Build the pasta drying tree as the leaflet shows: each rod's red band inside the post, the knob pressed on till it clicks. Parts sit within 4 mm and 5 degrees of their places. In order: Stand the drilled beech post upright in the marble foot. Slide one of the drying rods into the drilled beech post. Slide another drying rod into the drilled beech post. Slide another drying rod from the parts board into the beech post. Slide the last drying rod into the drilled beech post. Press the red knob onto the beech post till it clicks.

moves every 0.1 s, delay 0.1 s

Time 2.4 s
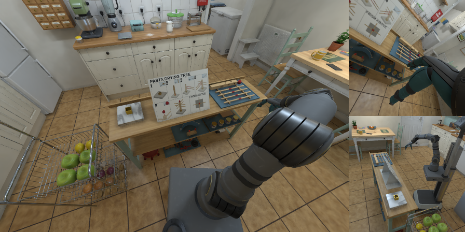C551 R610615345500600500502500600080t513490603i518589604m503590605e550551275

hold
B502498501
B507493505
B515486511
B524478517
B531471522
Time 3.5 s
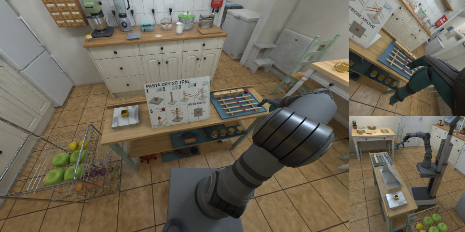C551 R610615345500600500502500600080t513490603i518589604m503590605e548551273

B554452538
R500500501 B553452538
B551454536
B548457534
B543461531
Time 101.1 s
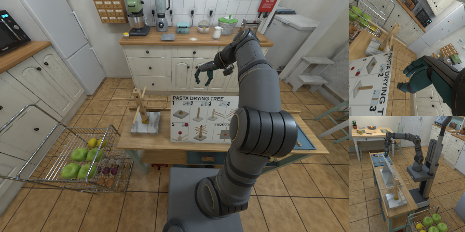C551 R533586367502600503416500554027t512520605i517560606m504560605e538550279

R573498511498513499500
R573500510498513498500
R574503509498513498500
R574507508499513498500
R574512506499514499500
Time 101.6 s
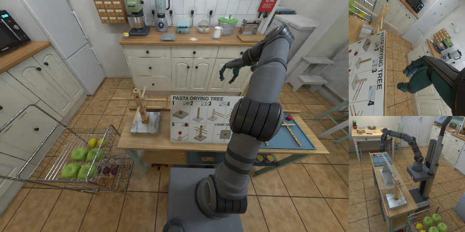C551 R563585371503600500427502568027t512520605i517560606m504560605e544556290

R572516505499514499500
R571521503498514499500
R569525501498513499500
R568530500498513499500
R566535498500514499500
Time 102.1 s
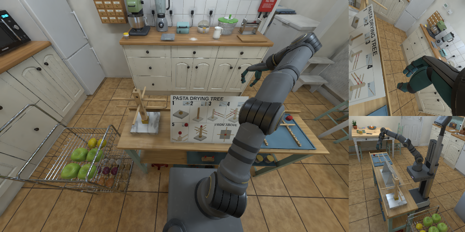C551 R592591373504600497441505581027t512520605i517560606m504560605e558566300

R564539496503515500500
R561542494507516501500
R558545492509516502500
R555549490510516503500e515510497
R552551489509516503500
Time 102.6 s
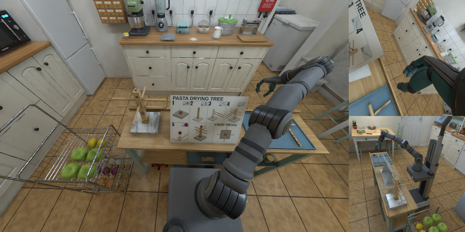C551 R619609371502600502461499592027t512520605i517560606m504560605e571575300

R550554488509516502500
R547556487509516502500
R544558486509515502500
R541560485509515502500
R539561485508514502500
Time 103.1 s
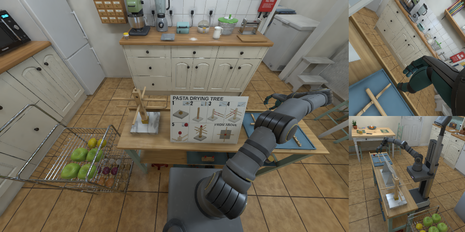C551 R637629367500599513480487597027t512520605i517560606m504560605e577580299

R537561485508514502500
R532557486507512502500
R527548487506510502500
R519534491504508501500
R511519495
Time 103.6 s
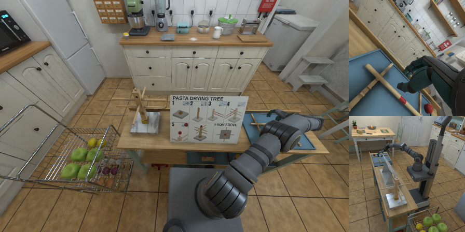C551 R651652362500597523498477597027t512520605i517560606m504560605e586591297

R504508498
hold
hold
hold
hold
hold
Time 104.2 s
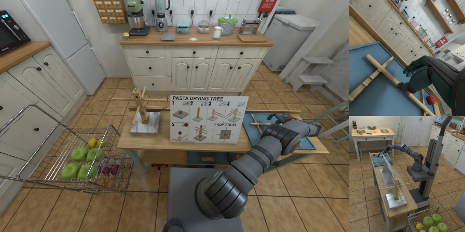C551 R654657360500597525502475597027t512520605i517560606m504560605e588593296

hold
R499499500
hold
hold
R499500501
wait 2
R499509503501500500500t500502500i500497500m500497500
R499517505t501507499i500496499m500498499
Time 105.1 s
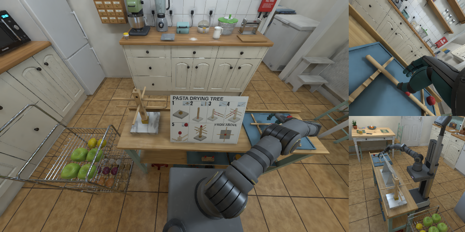C551 R654657361500597525502475597027t512520605i517560606m504560605e587593296

R499524506t500504500i500497500m500498500
R500524506i500498500
R500518505t501506498i500495499m500497499
R500510503t500501500i500499500m500499500
Rt500505499i500497500m500498500
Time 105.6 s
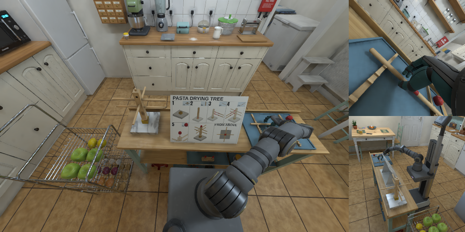C551 R654666363500597526502474597016t513526604i517554605m504556605e589598297

Rt500498501i500500501
Rt500502500i500496500m500495500
Rt500502501i500495500
Rt500503500i500494500m500495500
Rt500504500i500498500m500495500
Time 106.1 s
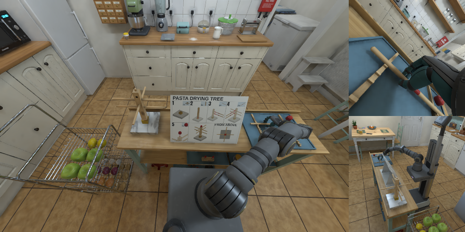C551 R654666363500597526502474596010t513528605i517550606m504551605e589599297

Rt500499500i500500499m500495500
Rt500503499i500496499m500500499
Rt501509497i500492498m500499498
Rt501515495i500489497m500497498
Rt501516494m500496498
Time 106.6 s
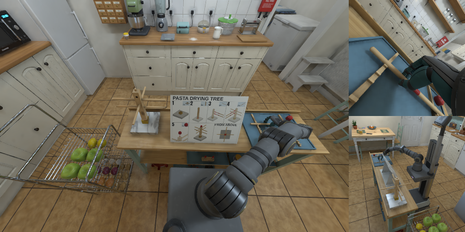C551 R654666363500597526502474597008t513528604i518548606m504550605e589599297

R500497500t501515495i499490496
R499485500i499489496e495491502
R497470500500499499500e492481503
R489453499497495499500e486470504
R480442498494490498500
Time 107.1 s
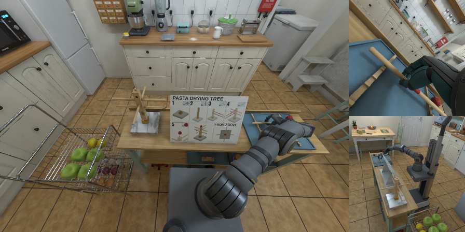C551 R653661363501597526502474597007t513529604i518548606m504550605e588597297

R470437496491485497500
R464435496489482497500
R461435495488480497500
R460436495488479497500
R459437495488479496500
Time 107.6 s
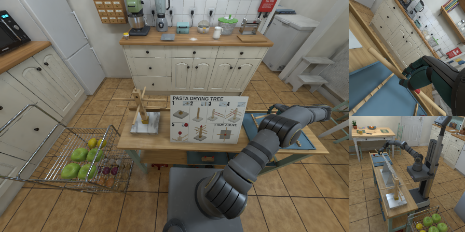C551 R641636361501599514480486597007t512529604i518548606m504550605e580582298

R458437495488479496500
R454440495487480496500
R451443495487480497500
R446447495487480497500t503514495m500495498
R442451495488480497500e471481501
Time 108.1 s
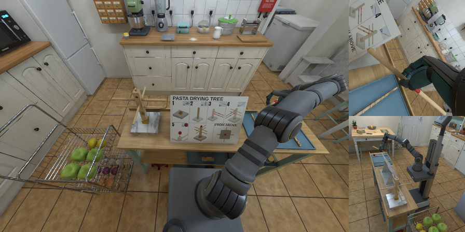C551 R624612358505600498453504588007t512529604i518548606m504550605e571571297

R438457495489480497500
R434462495490481497500
R432467495494482499500
R430471495497483500500
R429476494500484501500
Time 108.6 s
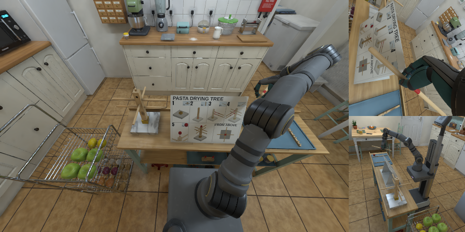C551 R599596356511599488433516572007t513529604i518548606m504549605e558562295

R428480494501484502500
R427484495501485502500
R427486495501486502500
R426489496501486502500
R426492495502487502500
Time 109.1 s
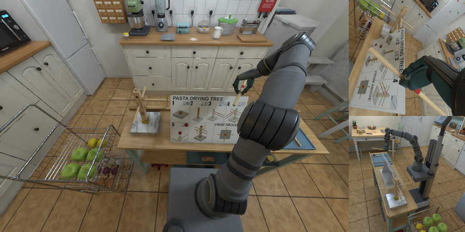C551 R570589354511599492419514557007t513529604i518548606m504549605e545553284

R426494495502487502500
R426496495502487502500
R426497494501487502500
R426498493501487502500
R426499491501487502500
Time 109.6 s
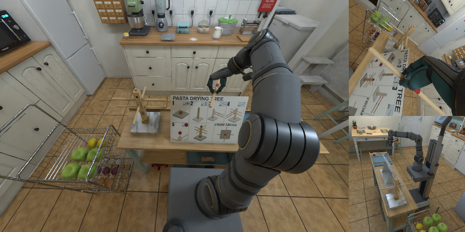C551 R540587352510599496410511541007t513529604i518548606m504549605e540549272

R427501489502486502500
R428502486502485503500
R429503484502485503500
R430505481502488505500
R430506479502491507500
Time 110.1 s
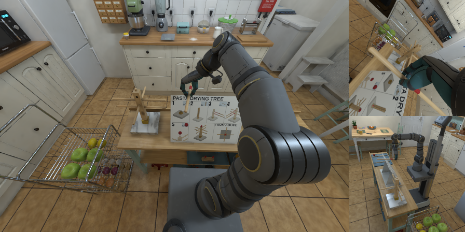C551 R510587347508600500403508523007t513529604i518548606m504549605e538548267

R432509475502493510500
R434510472502495512500
R437513468502495513500
R440515464502496514500
R444518460502496514500
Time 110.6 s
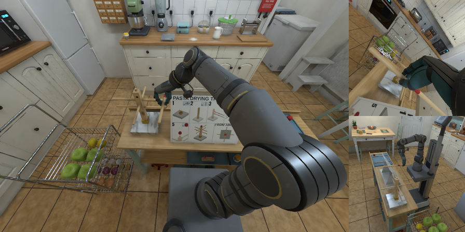C551 R482591336494600503401494514007t513529604i518548606m504549605e538547261

R447520457502496515500
R449522455502496515500
R450523454502496515500e511502489
R450523454502496515500
R453522459502496514500
